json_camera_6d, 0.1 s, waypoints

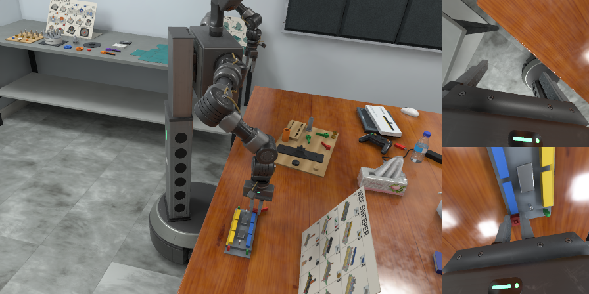R 133 244 1420, -7 85 52, -97 -17 14, 19. L 183 -507 2327, -7 85 53, 23 53 -82, 110. Base. Camera 975, 7 -85 -53
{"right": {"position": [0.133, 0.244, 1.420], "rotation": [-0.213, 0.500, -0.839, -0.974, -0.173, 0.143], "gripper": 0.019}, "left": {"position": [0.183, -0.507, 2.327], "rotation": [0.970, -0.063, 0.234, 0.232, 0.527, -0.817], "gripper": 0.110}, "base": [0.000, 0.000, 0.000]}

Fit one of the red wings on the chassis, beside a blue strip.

{"right": {"position": [0.133, 0.245, 1.420], "rotation": [-0.204, 0.502, -0.840, -0.976, -0.170, 0.136], "gripper": 0.030}, "left": {"position": [0.182, -0.507, 2.327], "rotation": [0.970, -0.063, 0.234, 0.232, 0.527, -0.817], "gripper": 0.110}, "base": [0.000, 0.000, 0.001]}
